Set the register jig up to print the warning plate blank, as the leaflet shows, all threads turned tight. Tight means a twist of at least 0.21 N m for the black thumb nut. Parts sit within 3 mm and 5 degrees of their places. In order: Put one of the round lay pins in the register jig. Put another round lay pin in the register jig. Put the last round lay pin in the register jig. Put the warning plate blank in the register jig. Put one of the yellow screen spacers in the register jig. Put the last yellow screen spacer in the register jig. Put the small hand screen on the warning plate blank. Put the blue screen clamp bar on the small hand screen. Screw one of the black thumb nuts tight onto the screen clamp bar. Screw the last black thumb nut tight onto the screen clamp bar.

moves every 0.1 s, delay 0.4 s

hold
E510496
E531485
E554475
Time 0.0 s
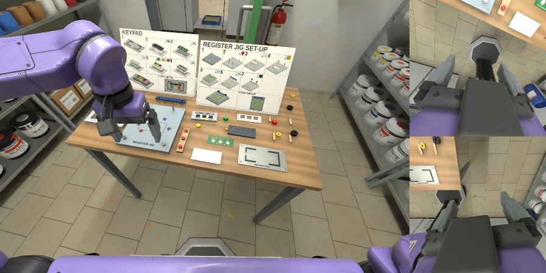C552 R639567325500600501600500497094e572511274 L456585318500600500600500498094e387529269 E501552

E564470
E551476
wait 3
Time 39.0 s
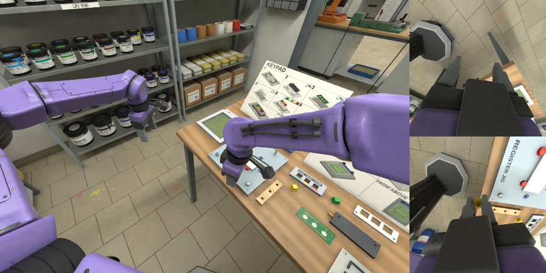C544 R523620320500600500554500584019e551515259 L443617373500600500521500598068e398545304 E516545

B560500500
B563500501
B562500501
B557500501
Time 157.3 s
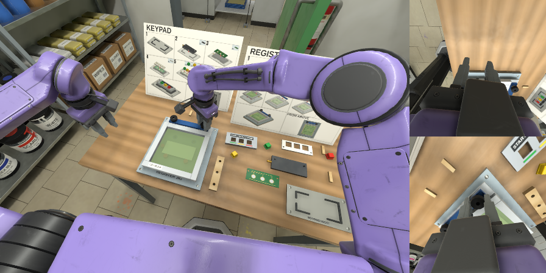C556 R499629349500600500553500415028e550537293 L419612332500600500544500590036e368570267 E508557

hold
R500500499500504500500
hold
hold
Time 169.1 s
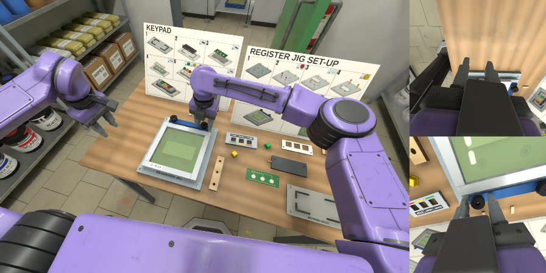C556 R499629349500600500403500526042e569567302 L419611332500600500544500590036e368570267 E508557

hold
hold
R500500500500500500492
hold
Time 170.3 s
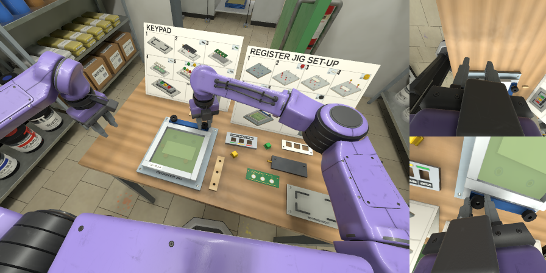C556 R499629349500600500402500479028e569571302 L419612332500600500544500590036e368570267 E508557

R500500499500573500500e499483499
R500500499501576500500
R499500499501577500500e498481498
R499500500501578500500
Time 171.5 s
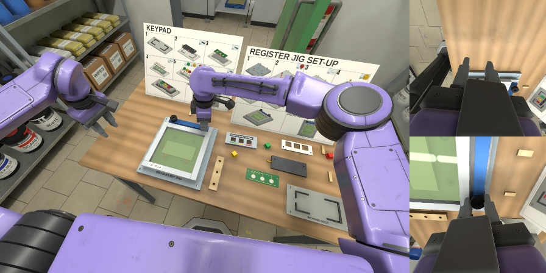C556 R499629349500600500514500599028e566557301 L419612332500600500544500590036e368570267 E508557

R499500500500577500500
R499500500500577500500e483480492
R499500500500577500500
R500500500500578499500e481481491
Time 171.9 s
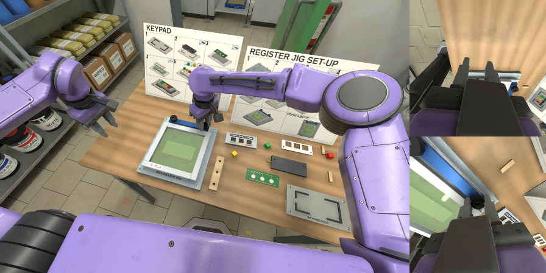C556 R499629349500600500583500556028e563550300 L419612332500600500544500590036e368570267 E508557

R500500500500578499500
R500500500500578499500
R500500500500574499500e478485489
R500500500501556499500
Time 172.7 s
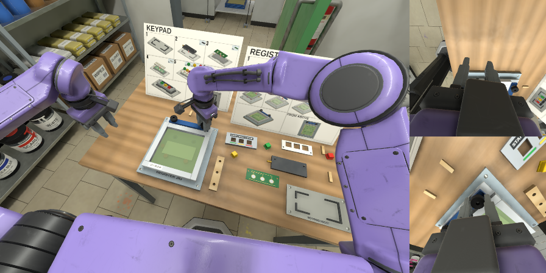C556 R499630349500600499551499414029e551538294 L419612332500600500544500590036e368570267 E508557

hold
hold
hold
hold
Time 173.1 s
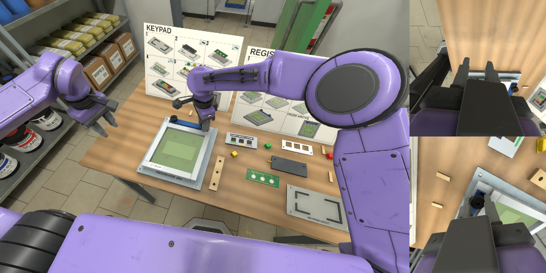C556 R499630349500600500533500406029e549536293 L419612332500600500544500590036e368570267 E508557

R502500500
hold
hold
R502500500500501500521
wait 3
R499498500
R499486500
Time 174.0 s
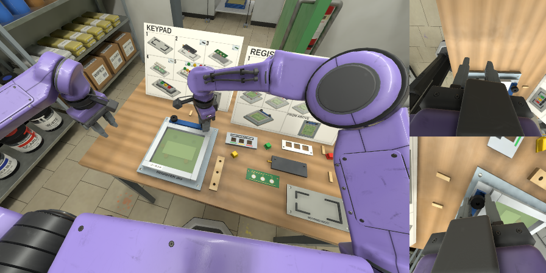C556 R500630349500600500533500406046e549536293 L419612332500600500544500590036e368570267 E508557

R502472499
R511460494500499500500
R523456487500498500500e526470483
R538461479500497500500e538466479
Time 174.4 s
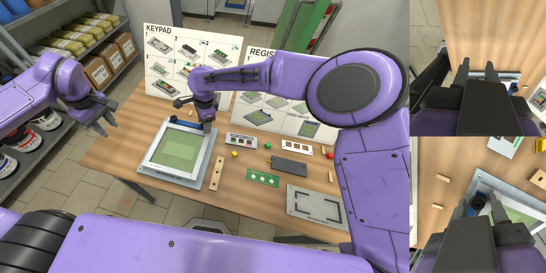C556 R500630349500600500532500405050e549536293 L419612332500600500544500590036e368570267 E508557

R550470472499497500500e548466475
R559478467499496500500e552467470
R563482464499496500500e554471467
R565484463499495500500e555475463
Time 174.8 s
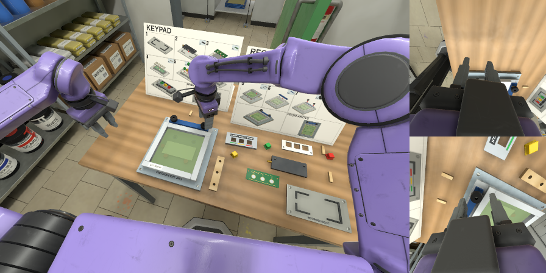C556 R502620347500600500533500406050e552530289 L419612332500600500544500590036e368570267 E508557

R564484463499495499500e555480461
R558486467499496499500
R549489472499497499500
R533493481
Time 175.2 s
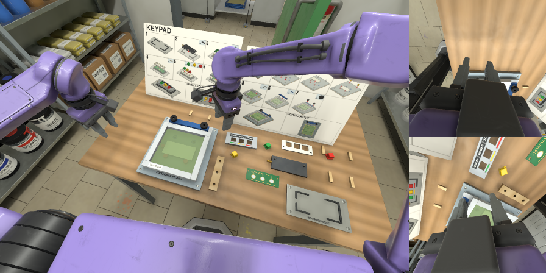C556 R518611338500600500536500407050e567519281 L419612332500600500544500590036e368570267 E508557

hold
hold
R502500499
hold
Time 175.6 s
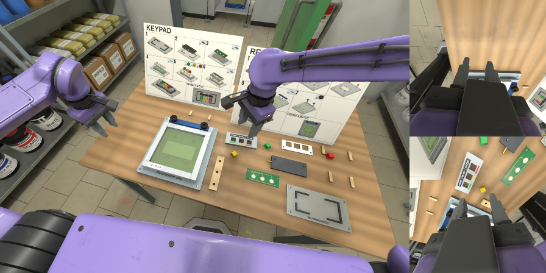C556 R536606328500600501541501409050e582514269 L419612332500600500544500590036e368570267 E508557

hold
hold
hold
hold
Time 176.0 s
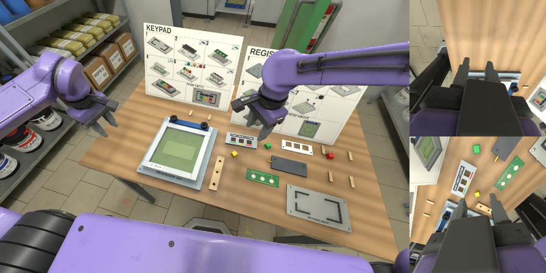C556 R541606325500600500541500409050e586513266 L419612332500600500544500590036e368570267 E508557

hold
hold
hold
hold
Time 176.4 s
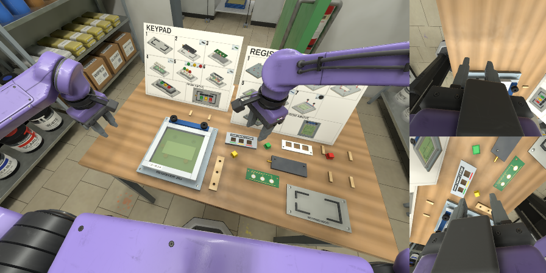C556 R541606325501600500541499409050e586513266 L419612332500600500544500590036e368570267 E508557

hold
hold
hold
hold
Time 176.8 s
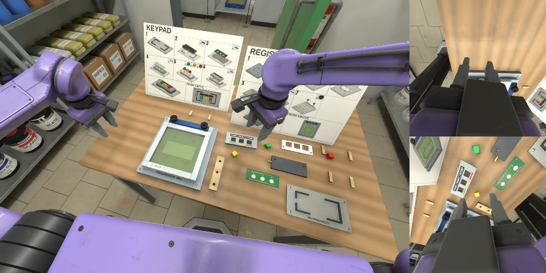C556 R541606325501600500541499409050e586513266 L419612332500600500544500590036e368570267 E508557

hold
hold
hold
hold
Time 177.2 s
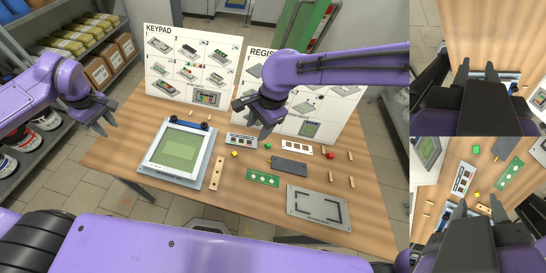C556 R541606325501600500541499409050e586513266 L419612332500600500544500590036e368570267 E508557

done
